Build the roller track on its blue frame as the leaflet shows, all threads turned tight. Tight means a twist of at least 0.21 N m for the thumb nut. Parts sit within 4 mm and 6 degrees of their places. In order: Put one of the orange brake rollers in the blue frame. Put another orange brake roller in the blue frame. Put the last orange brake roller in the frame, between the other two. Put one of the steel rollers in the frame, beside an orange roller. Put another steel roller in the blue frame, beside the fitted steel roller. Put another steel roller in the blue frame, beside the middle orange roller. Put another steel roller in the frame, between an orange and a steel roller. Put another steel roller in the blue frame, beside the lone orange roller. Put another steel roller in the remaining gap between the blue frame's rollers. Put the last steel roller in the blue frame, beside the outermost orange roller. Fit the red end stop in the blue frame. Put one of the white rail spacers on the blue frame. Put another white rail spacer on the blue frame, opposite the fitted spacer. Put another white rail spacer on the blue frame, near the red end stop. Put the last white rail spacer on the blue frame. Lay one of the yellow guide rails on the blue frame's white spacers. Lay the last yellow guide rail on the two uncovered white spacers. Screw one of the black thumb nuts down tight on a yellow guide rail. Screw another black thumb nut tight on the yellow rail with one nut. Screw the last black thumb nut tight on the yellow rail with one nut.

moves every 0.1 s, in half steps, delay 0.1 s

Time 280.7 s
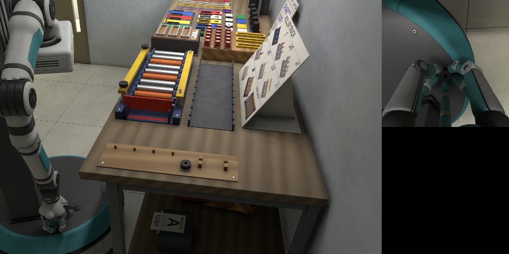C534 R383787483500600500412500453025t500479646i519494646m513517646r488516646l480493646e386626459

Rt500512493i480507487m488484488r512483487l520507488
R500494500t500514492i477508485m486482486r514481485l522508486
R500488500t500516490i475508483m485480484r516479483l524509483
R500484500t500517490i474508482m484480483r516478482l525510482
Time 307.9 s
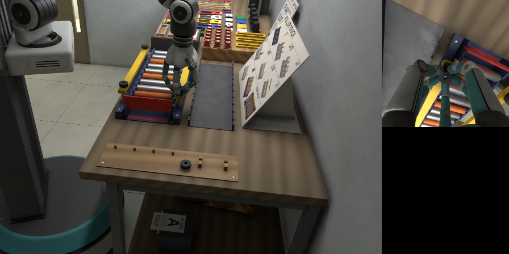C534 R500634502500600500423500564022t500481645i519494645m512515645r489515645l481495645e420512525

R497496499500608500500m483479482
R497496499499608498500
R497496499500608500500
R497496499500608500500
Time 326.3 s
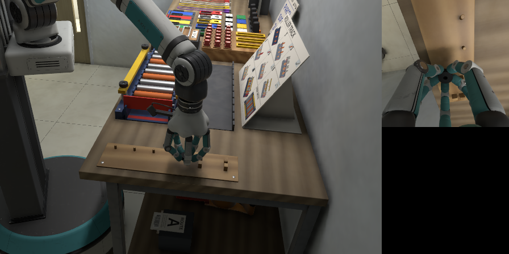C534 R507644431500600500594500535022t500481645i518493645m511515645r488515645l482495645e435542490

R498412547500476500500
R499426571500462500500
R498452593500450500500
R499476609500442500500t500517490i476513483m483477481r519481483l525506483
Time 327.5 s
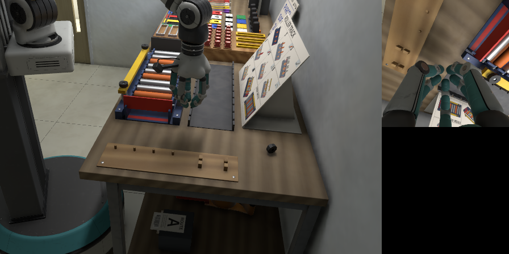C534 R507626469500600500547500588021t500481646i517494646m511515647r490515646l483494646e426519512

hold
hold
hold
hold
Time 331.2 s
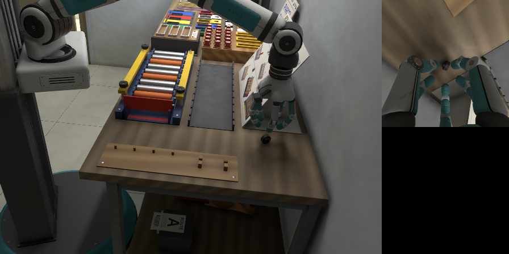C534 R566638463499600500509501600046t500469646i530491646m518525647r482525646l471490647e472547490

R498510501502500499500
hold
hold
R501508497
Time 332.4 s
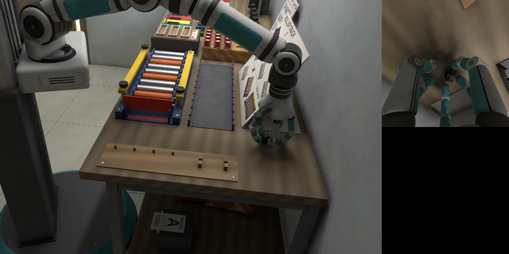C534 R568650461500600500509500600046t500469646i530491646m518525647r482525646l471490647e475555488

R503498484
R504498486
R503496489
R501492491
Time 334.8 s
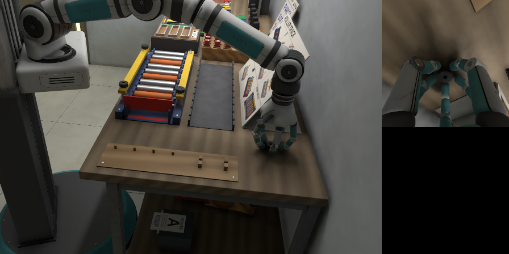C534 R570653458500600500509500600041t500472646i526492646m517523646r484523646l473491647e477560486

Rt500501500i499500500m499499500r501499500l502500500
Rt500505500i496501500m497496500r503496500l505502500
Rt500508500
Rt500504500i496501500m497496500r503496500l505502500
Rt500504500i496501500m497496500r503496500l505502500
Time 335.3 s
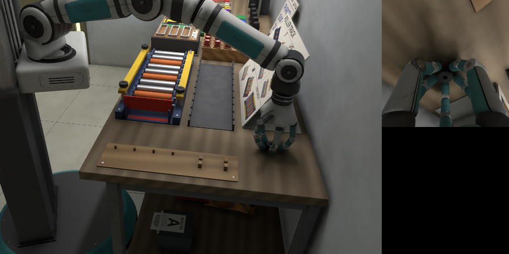C534 R570653458500600500509500600034t500476646i524492646m515520647r485520647l476492647e477560486

Rt500504500i496501500m497496500r503496500l505501500
Ri496502500
Rt500507496i491503495m494491494r506491494l510503494
R496496501t500514492i481506488m488483487r512482487l520506487
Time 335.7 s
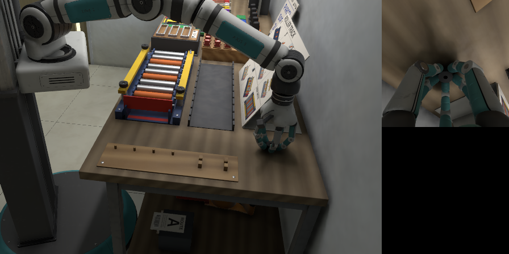C534 R570653458500600500509500600027t500479647i520493647m513517647r488518647l480494647e477560486

R498478501m488483487
R496454501t500509495i489505494m492490493r508488493l513504493
R484432503t500510494i488506493m492489493r508487492l514505492
R464426507498498501500l515505492
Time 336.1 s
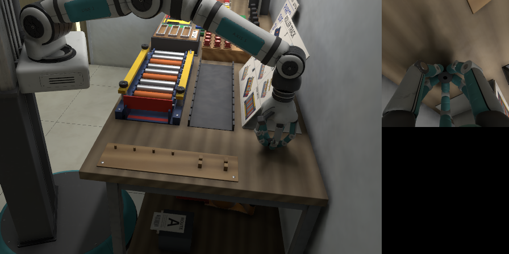C534 R569647458500600500509500600024t500480646i518493645m511515645r489516646l482494646e475555487

R440430510498490501500t500511494i487506492m491488492r509486491l516505491
R418444513500482500500t500512494i486506492m490487491r510485490l517505490
R404456515500472500500t500513493i485506491m490486490r510484489l518506489
R402466516500464500500t500515492i482507489m488484488r512481487l520507487
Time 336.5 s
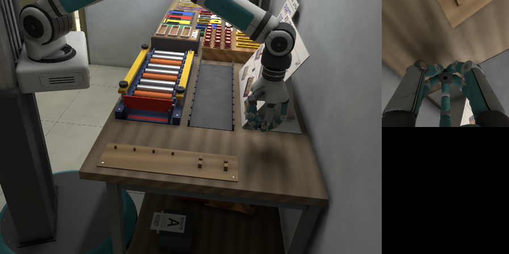C534 R558635460500600500502500600024t500480646i518493645m511516645r489516646l482494646e466538489

R403472520501462502500t500516490i480508487m487482486r513479485l523507485
R403474524501462502500t500518489i477509485m485480484r515477483l525508483
R406474536501460502500
R414476546500460500500t500519489i477509484m485479483r515476481l526508482
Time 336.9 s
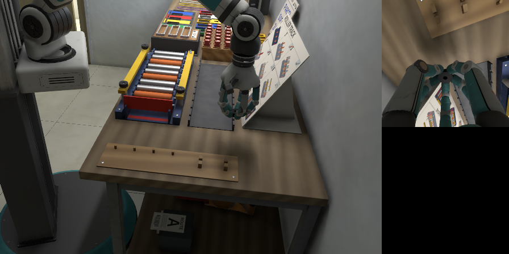C534 R535628464501600500472501596023t500481645i518493645m511515645r489516646l482494646e447517494

R425480563500462500500m485478483l527508481
R436484577501462502500t500514493i484507490m489484490r511481488l520506488
R450488587501462502500t500515492i482508489m488483488r512480486l522507486
R462492592501462502500t500517490i479509487m487480486r514478484l524508484
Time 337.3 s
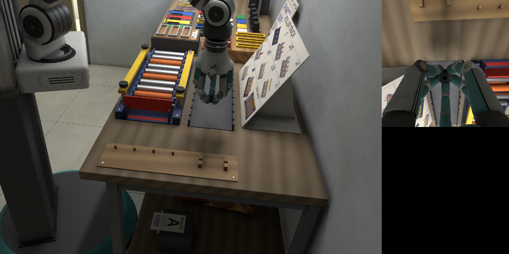C534 R522625476501600499448501586023t500480645i518493645m511515645r489516646l482494646e437510500

R474496596501460502500t500519488i477510484m485478483r515476481l527509481
R480498598501460502500t500517490i480509487m487481486r513478484l524508485
R485498599502462499500t500515491i482508488m488483488r512479486l522507486
R487498600502462499500t500517490i480509487m487481486r513478484l523507485
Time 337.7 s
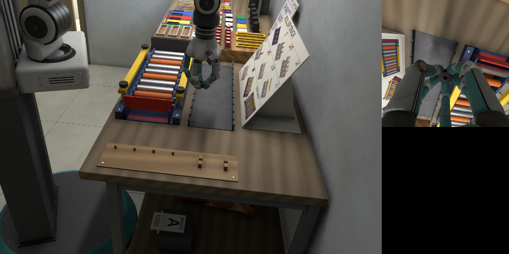C534 R516624497500600499426501567023t500481645i518493645m511515645r489516646l482494646e430506507

R489498600502462499500t500513493i485507491m490485490r510482488l518506489
R489500600501462502500
R489500598501462502500t500514492i484508490m490484489r510481487l520506488
R489500598502462499500t500513493i485507491m490485490r510482488l519506489
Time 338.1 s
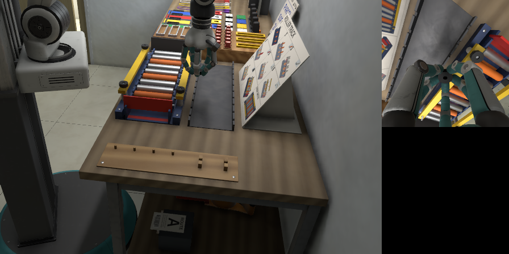C534 R513624521500600499408500540023t500480645i518493645m511515645r488516646l482494646e428506515

R489500598502460499500t500514492i484508490m490484489r511481487l520507488
R489500600502460499500t500513493i485507491m491485491r510482488l518506489
R491500599502462499500t500515491i483508489m489483488r512480486l521507486
R491498597502462499500t500514492i484508490m490485490r510481487l519506488
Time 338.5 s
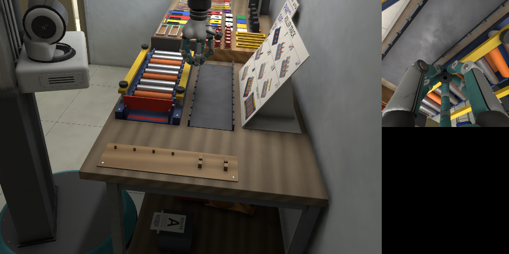C534 R511624540500600499401500515023t500480645i518493645m511515645r488516646l482494646e428506519

R489498598503462501500t500515491i483508489m489483488r511480486l521507487
R489498598503462501500t500513493i485507491m490485490r510482488l518506489
R491500597502462499500t500515491i482508489m489483488r512480486l521507487
R491500597502462499500t500514492i484508490m490484489r511481487l520507488
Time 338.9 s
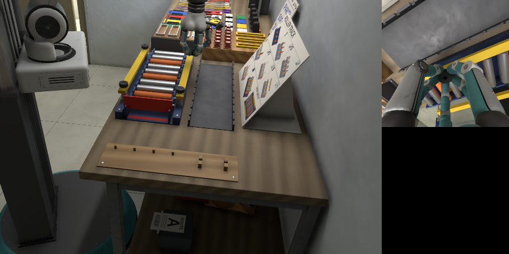C534 R509624565500600500401500484023t500480645i518494645m511516645r488516646l482494646e431508529

R490504589500468500500
R491508578500476500500t500513493i485507491m490485490r510482488l518506489
R493514557502488499500
R496520535
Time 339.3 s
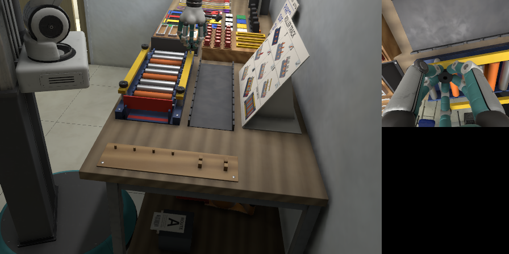C534 R508626582500600499407500464023t500480645i518494645m511516645r488516646l482494646e433511535

R498514513
hold
hold
hold
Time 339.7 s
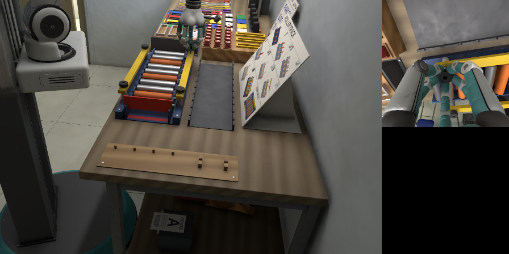C534 R507629586500600500407500463023t500480645i518494645m511516645r488516646l482494646e435513537

hold
hold
R499498496
hold
R499498496m491486491
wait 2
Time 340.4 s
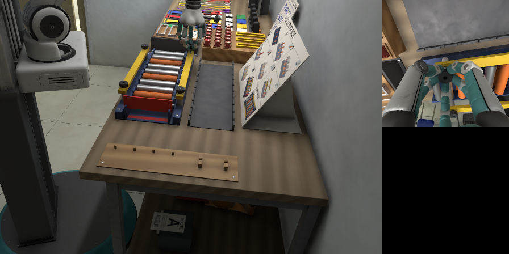C534 R507629586500600500407500463023t500480645i518494645m511516645r488516646l482494646e435513537

R499500496
R501506497
R501510497
R499510498
R497508497
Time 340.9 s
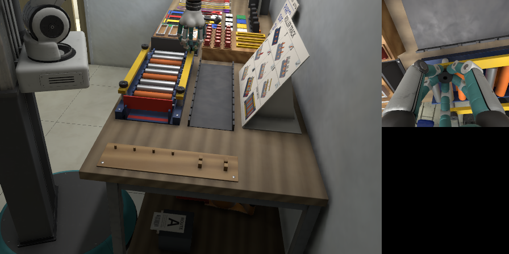C534 R508631586500600500407500463023t500480645i518494645m511516645r488516646l482494646e436513538

R497510497t499514492i485508491m490484490r511480487l520507488
R499512496i486507492m491485491r510481488l518506489
R499508498
R499504496t499513493
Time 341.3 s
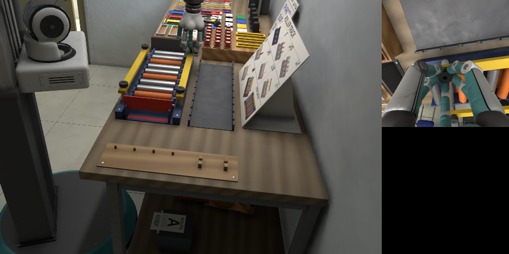C534 R507633586500600500407500463023t500480645i518494645m511516646r488516646l482494646e436514538

Rt499515491i483508489m489483488r512479485l521507487
Rt499517490i481509488m488481487r513477483l523508485
Rt499519488i478510485m486479484r515475481l526509482
Rt499519488
R499500496500524500500t499519488
R499500496500564500500t499519488r515475480
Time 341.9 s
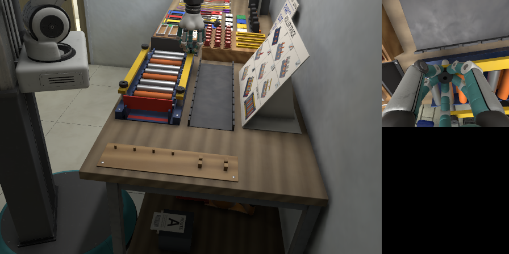C534 R507633586500600500407500464023t500481645i518494645m511515645r488516646l482495646e437514538

R499500496500596500500
R499500496500606500500t499520488i478510485m486478484l527508482
R499500496500608500500t499520488r516474480
R499500496500608500500t499520487m486478483l527508481
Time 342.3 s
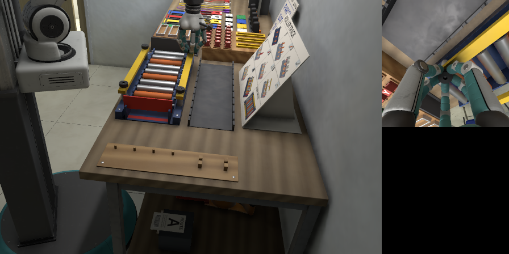C534 R507633586500600500405500531023t500481645i518494645m511515645r488516646l482495646e437514538

R499500496500608500500t499520488r515474480
R499500496500608500500
R499500496500608500500
R499498496500608500500
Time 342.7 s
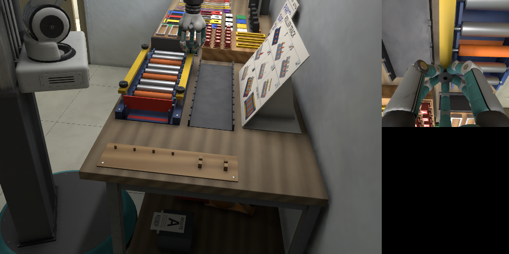C534 R507633586500600500454500589023t500481645i518494645m511515645r488516646l482495645e437514538

R499498496500610500500
R499498496500610500500
R499498496500608500500
R499498496500608500500
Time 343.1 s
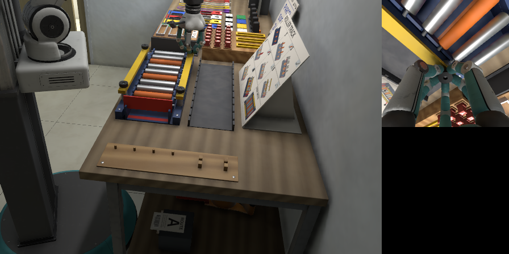C534 R507633586500600500532500595023t500481645i518494645m511515645r488516646l482495645e437514538

R499498496502608499500
R499498496502608499500
R499498496500608500500
R499498496500608500500
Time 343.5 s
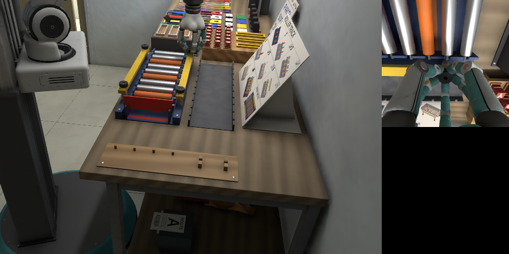C534 R507633586501600500593499536023t500481645i518493645m511515645r488516646l482495645e437514538

R499498496500608500500
R499498496500608500500
R499498496500608500500
R499498496502608499500
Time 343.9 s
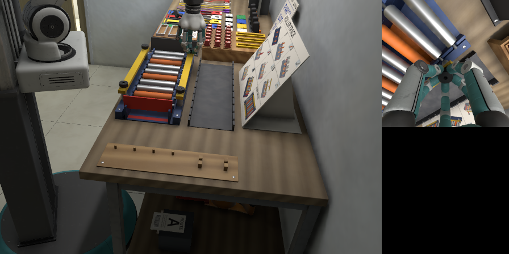C534 R507633586500600500595499468023t500481645i518493645m511515645r488516646l482495645e437514539

R499498496502608499500
R499498496500608500500
R499498496500608500500t499520487i478512484m484479483r515474479l526507482
R499498496502608499500t499520487
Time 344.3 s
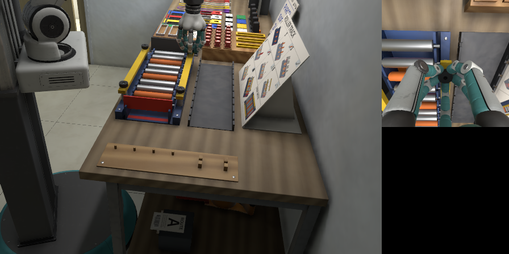C534 R507633586500600500535500406023t500481645i518493645m511515645r488516645l482495645e437514539

R499498496502608499500t499520488i478512485m485479484
R499498496500608500500
R499498496500608500500
R499498496500608500500
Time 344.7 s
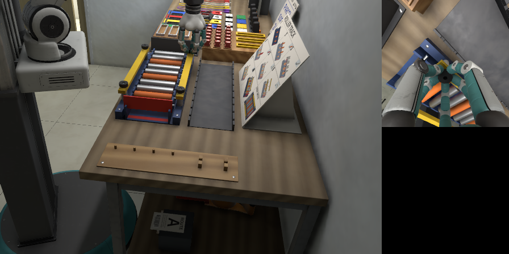C534 R507633586500600500468500405023t500481645i518494645m511515645r488516645l482494645e437514538

R499498496500584500500t499520487
R499498496500542500500
hold
hold
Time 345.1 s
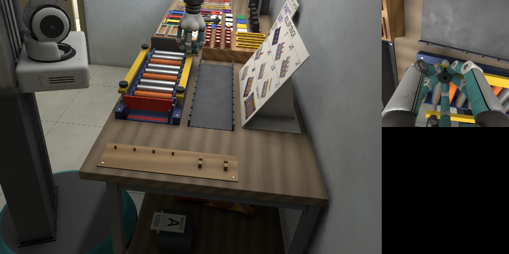C534 R507634586500600500427500431023t500481645i518494645m511515645r488516645l482494645e437514539

Rt499515491i483509489m489483488r512479485l521506487
Rt500505498i494503497m496494497r504492496l508502497
Rt500499500i501500500m500501500r500500501l500500501
Rr500501500l500500499
Rt500500499m500501499r500500499l500500499
Rt500500499i500500499m501500499r500500499l500500499
Rt500498500i503500500m502502500r499502500l498500500
Rt500497500r498502500
Ri503500500r498502499l498500499
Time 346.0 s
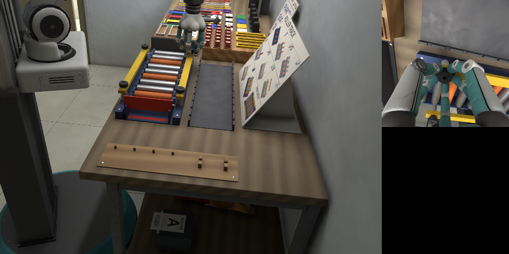C534 R507633586500600500427500431028t500477645i520493645m512517645r487518646l479493646e437514538

Rt500500499i501500500r499501500
R499498498502492499500t500501500
R499498498500456500500t500499501i502499501m502502501r499501501l498499501
R499496498500416500500t500498501m502503501r499502501l497499501
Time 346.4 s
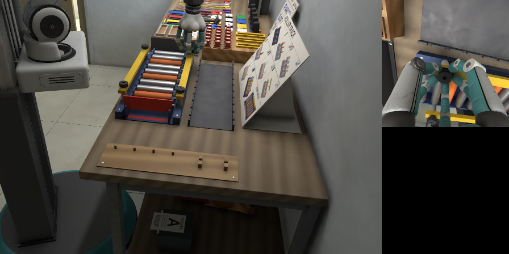C534 R508634586500600500432501427032t500476645i522493645m513519646r485520646l477493645e437514538

R499496498500396500500t500498501i503499501
R499498498500394500500t500498501l498499501
R499498498500394500500m501501500
R497498499500392500500
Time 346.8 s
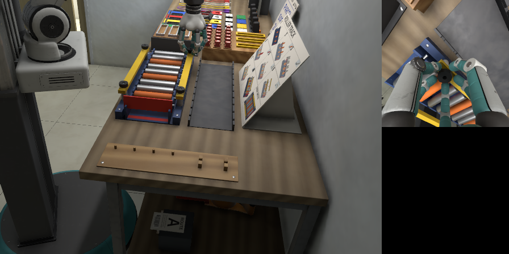C534 R508633586500600500490500401037t500474646i525492646m515521647r484521647l475492646e437514538

R497498497500392500500
R499498496500392500500
R499498498500392500500
R499498498500392500500
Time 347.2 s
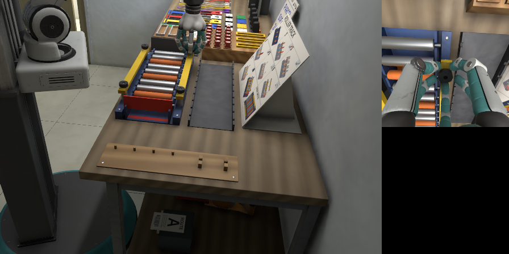C534 R507633586500600500564500423038t500473647i525491646m516522646r484521647l474492647e437514538

R499498498500392500500
R499498498500394500500
R499498498500394500500
R497498499500392500500
